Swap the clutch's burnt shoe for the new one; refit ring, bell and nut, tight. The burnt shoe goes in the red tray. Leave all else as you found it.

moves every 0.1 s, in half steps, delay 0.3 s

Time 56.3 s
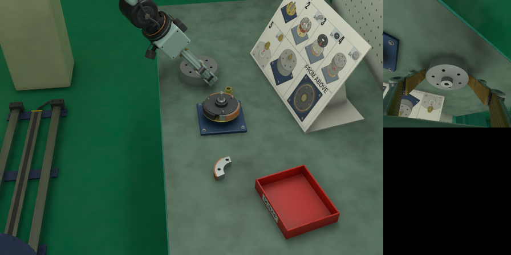C543 R499743579549582529450500586139e424562535

R510422471492500507460
R515432446488500514460
R520452433485498519460
R522466430485498519460
R522474425484498521460
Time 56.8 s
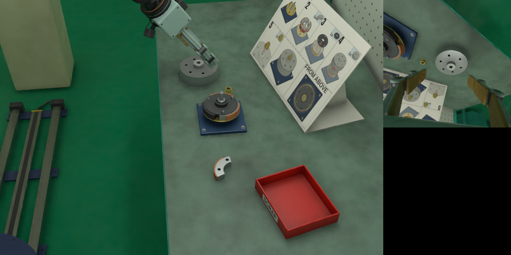C543 R500723573546585525450502586123e415545527

R527476409483498525460
R531478398481498529471
R531484393480498530500
R530492395482496531500
R530498395485496531500
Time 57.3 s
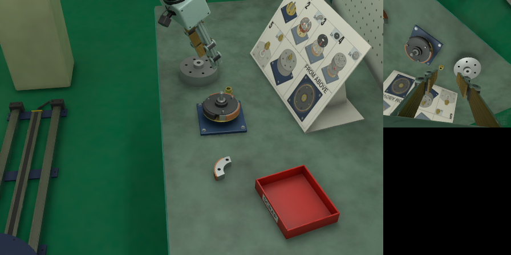C543 R506716554530594514447504585059e416541516

R527510405487498527500
R519526430490498522500
R512540459493498512500
R505554482495500504500
R501560494
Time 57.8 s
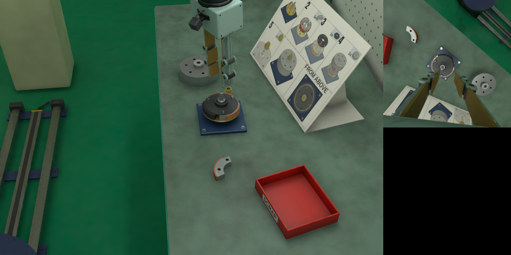C543 R514716527502600502443499582051e429550502

R500552500
R498538499
R500522500
R500512500
hold
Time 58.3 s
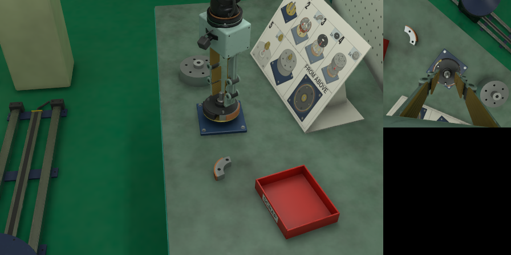C543 R515729525500600500443499582051e436559503

hold
R500500500
R500500500500500500472
hold
hold
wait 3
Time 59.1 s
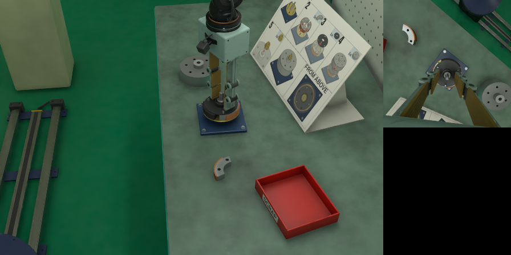C543 R515730525500600500443500582051e436560503

hold
hold
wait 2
R500476500
R500450500
R500430500
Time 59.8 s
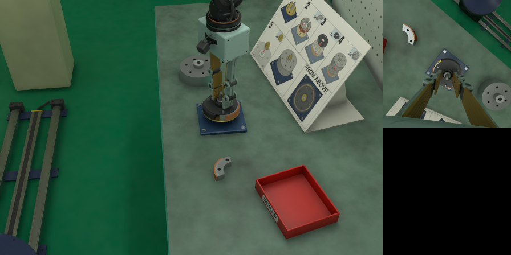C543 R515730525500600500443500582036e436560503

R504432498
R515442486
R531456469
R552494449
R565526434
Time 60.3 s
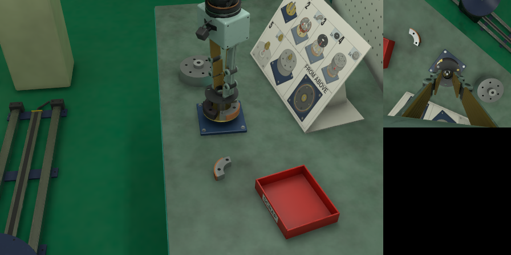C543 R515716525501600500443500582036e431551501

R574550427500500500500
R570560430
R567570435
R563576439
R554578446
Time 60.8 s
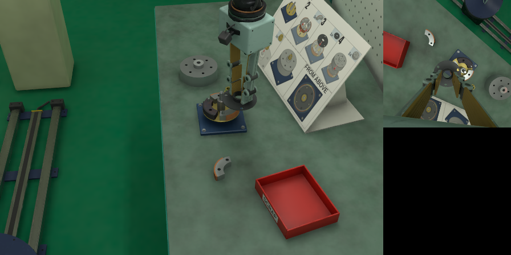C543 R530719510498600501443498582036e442564491

R544578456
R527564474
R510548490
R501528498
R500516500
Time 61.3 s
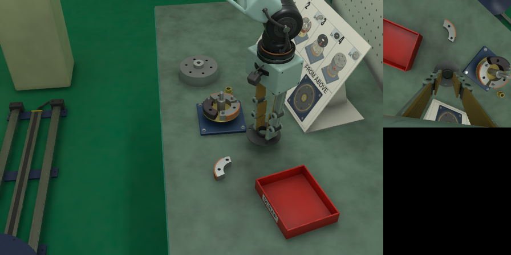C543 R544739496498600501443498582036e453584484

R500506500
hold
hold
hold
R500502500500500500515
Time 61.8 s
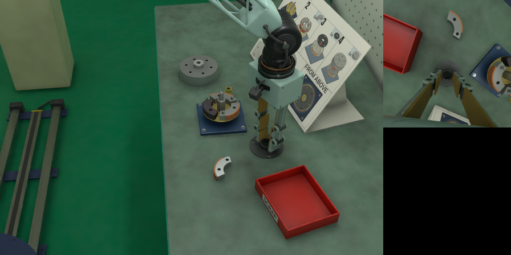C543 R545745495500600500443500582036e454586484

hold
hold
hold
hold
hold
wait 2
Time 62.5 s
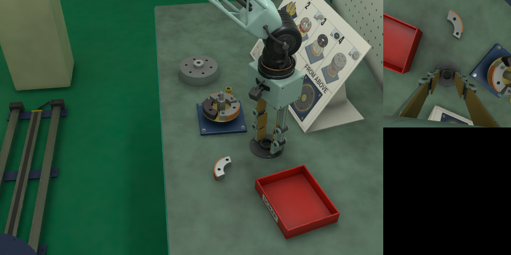C543 R545745495500600500443500582051e454586484

R499470502500500500540
R496440502500502500540
R482410511500504500540
R465408521500508500538
R445412535499514502500
R430424545501520503500
R421446554500524504500
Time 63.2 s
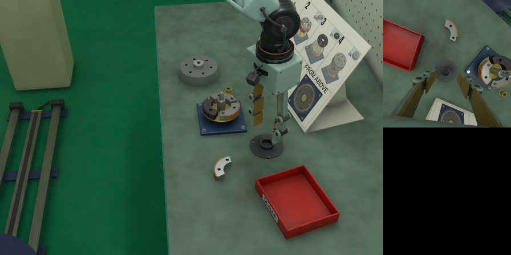C543 R542729497501600500446500584087e448572485

R410460557500526504500
R405474561500526504500
R405488561500526504500
R411504560501524505500
R422518552501520505500
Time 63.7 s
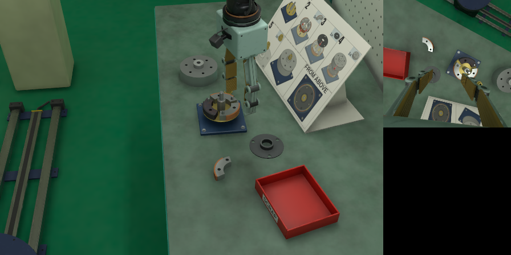C543 R523716509502600500463501593097e435554491

R449536533501514505500
R478552515
R495566504
R499568502501500503500
R500558500
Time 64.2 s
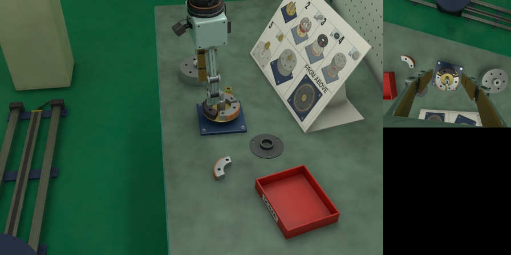C543 R504721521502600500480500598097e428547501

R500544500
R500526500
R498516499
R498508499
hold
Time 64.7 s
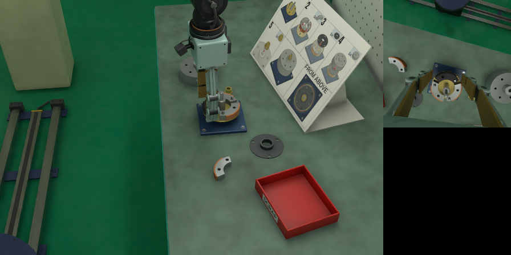C543 R504734522500600500480500598097e434556502

hold
R500500500500500500472
hold
hold
hold
hold
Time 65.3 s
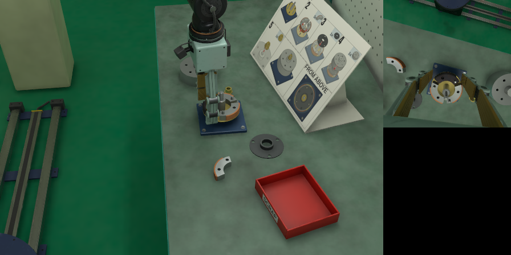C543 R504736521500600500480500598096e435557502

hold
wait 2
R500478500
R500456500
R500440500
R500442500
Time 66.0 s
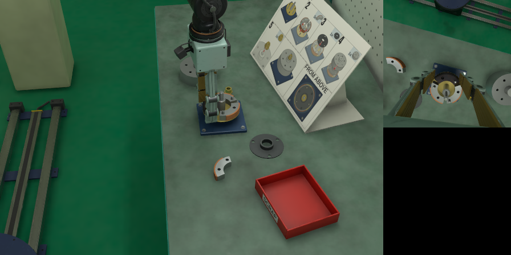C543 R504736521500600500480500598082e434556502

R500444500
R501446498
R512458484499502502500
R524474463499504502500
R541488436502506501500
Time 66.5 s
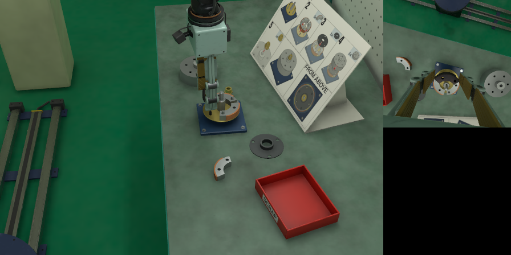C543 R503722521501600500480500598082e429548501

R552494417502508501500
R559500409501510498500
R559506409499510497500
R558508406498510496500
R558510406498510496500
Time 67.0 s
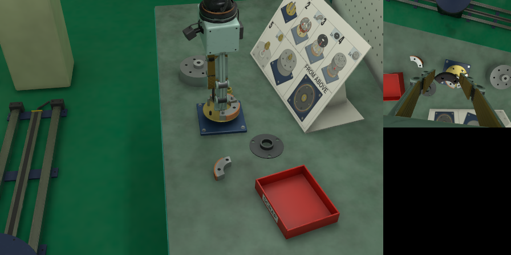C543 R511716509499600501484499599082e430548492

R557512408497508498500
R557514408498508496500
R557514408498510496500
R559516409498510496500
R558518411499510497500
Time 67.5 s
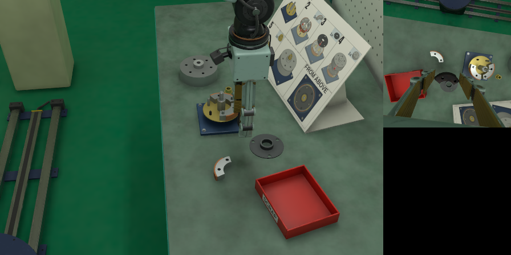C543 R527718485499600501493499600082e439556477

R559520409498510496500
R557522408498508496500
R555526412498508496500
R549532422498508496500
R540534438498506496500
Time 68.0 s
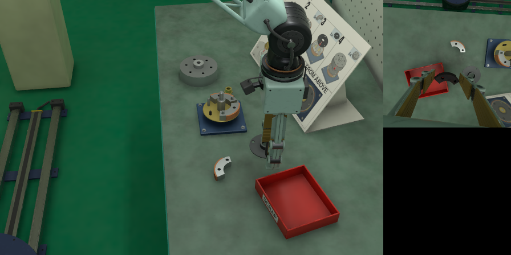C543 R544723459498600501502499600082e449573460

R524532466498504496500
R510530490
R500522500
R499512502
R499506502
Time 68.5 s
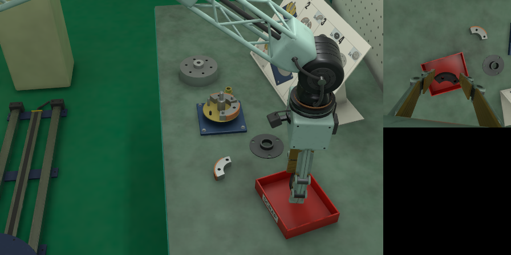C543 R554730443498600501508499600082e454586452

hold
hold
R500520500
R500542500
R500550500
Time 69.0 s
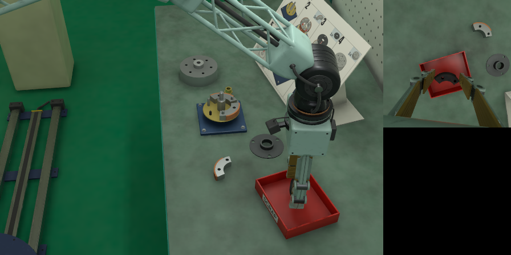C543 R554734443500600500508500600082e455587452

R500538500
R500522500
R500516500
R499506502
hold
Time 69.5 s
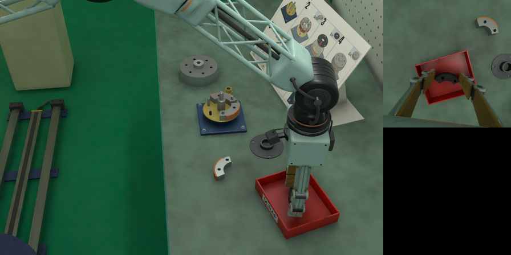C543 R554743443499600500508500600082e457593452

hold
hold
R500502500500500500512
hold
hold
hold
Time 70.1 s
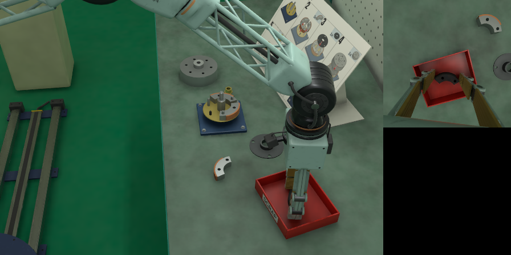C543 R554745443500600500508500600082e457593452

hold
hold
R500474500
R497448501
R491436504500502500503
R481448512500506500500
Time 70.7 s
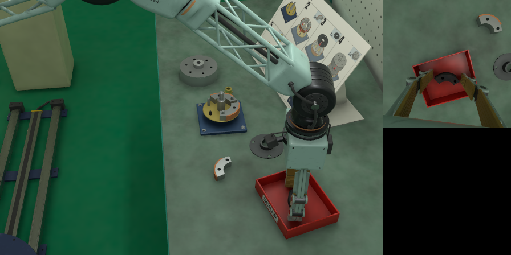C543 R554745443500600500508500600094e457593452

R456462532500512500500
R433466549499518502500
R415474560501522503500
R411484562501524503500
R409490563501524503500
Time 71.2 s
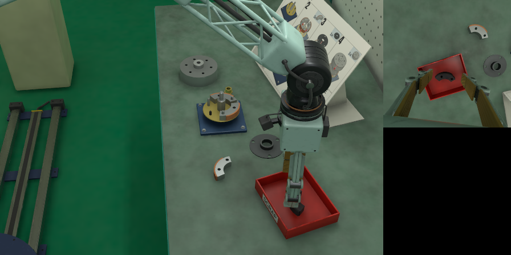C543 R548731448501600500514500599097e450575456

R409494566501524505500
R410502564501524505500
R412510561501524505500
R428522549501518505500
R451532534501512505500
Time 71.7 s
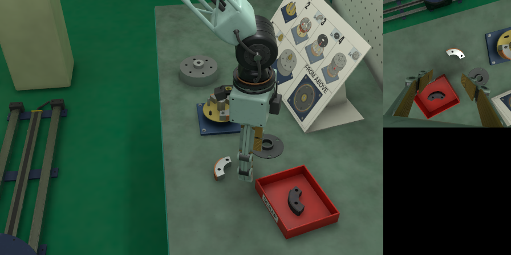C543 R526728463502600500534500594097e441560464

R477538517
R493534505502502504500
R500528500
R500518500
R500508500
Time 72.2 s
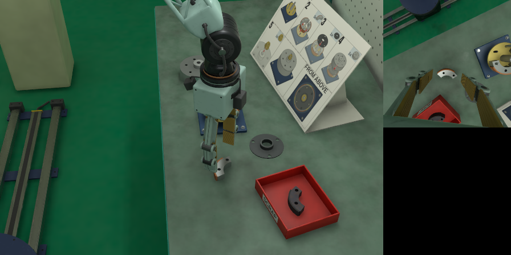C543 R510734474501600499547500588097e438555471

hold
hold
hold
R500514500
R502530501
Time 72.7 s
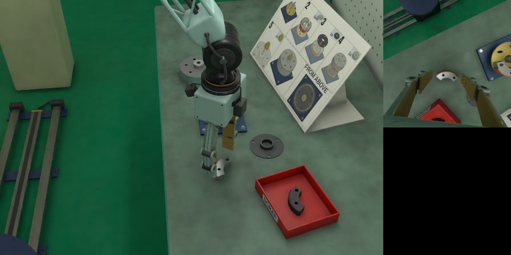C543 R510738474500600500547500588097e440558471

R502534501
R500526500
R500516500
R500512500
hold
hold
